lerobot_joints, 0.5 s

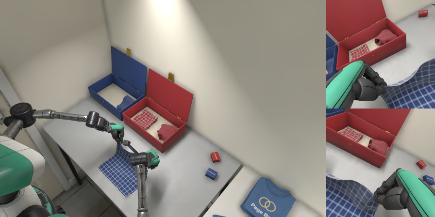R joints 56 36 -46 103 46 -81 53, 555 -90 111, -13 26 -96, 99 1 -14, 0, tips 15 41 125, 22 48 125, 4 48 126, -12 47 122, -28 49 109. L joints 87 48 -85 104 62 -62 66, 554 103 112, -13 -24 -96, -99 1 13, 0, tips 15 -42 125, 21 -52 126, 4 -51 126, -13 -47 122, -27 -49 110. Torso joints 227. Base. Camera 136 -615 1205, 50 47 -73, 68 -73 -1
{"right_j1.pos": 55.9, "right_j2.pos": 35.5, "right_j3.pos": -46.4, "right_j4.pos": 102.8, "right_j5.pos": 45.7, "right_j6.pos": -80.5, "right_j7.pos": 52.7, "right_grip.pos": 0, "right_thumb_x.pos": 14.5, "right_thumb_y.pos": 40.9, "right_thumb_z.pos": 125.0, "right_index_x.pos": 22.4, "right_index_y.pos": 48.2, "right_index_z.pos": 124.9, "right_middle_x.pos": 4.1, "right_middle_y.pos": 47.8, "right_middle_z.pos": 126.1, "right_ring_x.pos": -12.3, "right_ring_y.pos": 46.9, "right_ring_z.pos": 121.5, "right_little_x.pos": -27.5, "right_little_y.pos": 48.7, "right_little_z.pos": 109.2, "left_j1.pos": 87.0, "left_j2.pos": 48.2, "left_j3.pos": -85.2, "left_j4.pos": 103.8, "left_j5.pos": 62.3, "left_j6.pos": -61.9, "left_j7.pos": 65.7, "left_grip.pos": 0, "left_thumb_x.pos": 14.5, "left_thumb_y.pos": -42.2, "left_thumb_z.pos": 124.8, "left_index_x.pos": 20.8, "left_index_y.pos": -52.2, "left_index_z.pos": 126.2, "left_middle_x.pos": 4.4, "left_middle_y.pos": -50.5, "left_middle_z.pos": 125.6, "left_ring_x.pos": -12.7, "left_ring_y.pos": -46.7, "left_ring_z.pos": 121.9, "left_little_x.pos": -27.0, "left_little_y.pos": -49.2, "left_little_z.pos": 109.5, "t1.pos": 226.8, "forward.pos": 0.0, "left.pos": 0.0, "turn_left.pos": 0.0}

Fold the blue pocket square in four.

{"right_j1.pos": 58.5, "right_j2.pos": 29.8, "right_j3.pos": -47.9, "right_j4.pos": 89.1, "right_j5.pos": 46.0, "right_j6.pos": -76.8, "right_j7.pos": 47.1, "right_grip.pos": 0, "right_thumb_x.pos": 16.9, "right_thumb_y.pos": 63.5, "right_thumb_z.pos": 115.5, "right_index_x.pos": 20.2, "right_index_y.pos": 38.3, "right_index_z.pos": 120.6, "right_middle_x.pos": 4.7, "right_middle_y.pos": 41.1, "right_middle_z.pos": 122.7, "right_ring_x.pos": -12.3, "right_ring_y.pos": 47.7, "right_ring_z.pos": 121.5, "right_little_x.pos": -27.7, "right_little_y.pos": 49.4, "right_little_z.pos": 109.1, "left_j1.pos": 85.9, "left_j2.pos": 41.4, "left_j3.pos": -86.5, "left_j4.pos": 89.9, "left_j5.pos": 66.6, "left_j6.pos": -58.4, "left_j7.pos": 58.3, "left_grip.pos": 0, "left_thumb_x.pos": 16.8, "left_thumb_y.pos": -64.4, "left_thumb_z.pos": 115.2, "left_index_x.pos": 20.3, "left_index_y.pos": -38.8, "left_index_z.pos": 120.8, "left_middle_x.pos": 4.8, "left_middle_y.pos": -45.1, "left_middle_z.pos": 122.7, "left_ring_x.pos": -12.7, "left_ring_y.pos": -47.4, "left_ring_z.pos": 121.8, "left_little_x.pos": -27.0, "left_little_y.pos": -49.2, "left_little_z.pos": 109.5, "t1.pos": 227.5, "forward.pos": -0.2, "left.pos": 0.2, "turn_left.pos": 0.0}
